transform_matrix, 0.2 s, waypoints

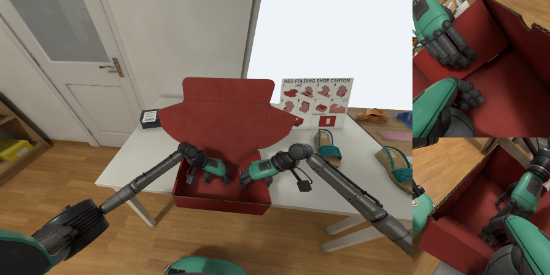R 408 -145 834, 0 -6 -100, -2 100 -6, 58, tips 15 15 124, 21 86 125, 4 89 125, -12 85 122, -28 86 109. L 428 11 797, 1 -1 -100, -12 99 -1, 57, tips 16 -9 124, 21 -81 125, 4 -82 125, -13 -83 121, -28 -85 109. Base. Head 7 39. Camera 113 11 1358, 72 10 -68, 12 -99 -1
right matrix: -1.000 -0.021 -0.004 0.408 -0.021 0.998 -0.061 -0.145 0.005 -0.061 -0.998 0.834; gripper: 0.058; thumb: 0.015 0.015 0.124; index: 0.021 0.086 0.125; middle: 0.004 0.089 0.125; ring: -0.012 0.085 0.122; little: -0.028 0.086 0.109
left matrix: -0.993 -0.119 0.009 0.428 -0.119 0.993 -0.011 0.011 -0.007 -0.012 -1.000 0.797; gripper: 0.057; thumb: 0.016 -0.009 0.124; index: 0.021 -0.081 0.125; middle: 0.004 -0.082 0.125; ring: -0.013 -0.083 0.121; little: -0.028 -0.085 0.109
base: 0.000 0.000 0.000
head: 0.124 0.685

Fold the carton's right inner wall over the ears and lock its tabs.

right matrix: -1.000 -0.022 -0.009 0.409 -0.021 0.997 -0.081 -0.148 0.011 -0.080 -0.997 0.825; gripper: 0.055; thumb: 0.015 0.015 0.125; index: 0.021 0.083 0.125; middle: 0.004 0.088 0.125
left matrix: -0.993 -0.117 0.000 0.427 -0.117 0.993 -0.013 0.014 0.002 -0.013 -1.000 0.782; gripper: 0.056; thumb: 0.015 -0.011 0.124; index: 0.021 -0.082 0.125; middle: 0.004 -0.082 0.126; little: -0.027 -0.085 0.109
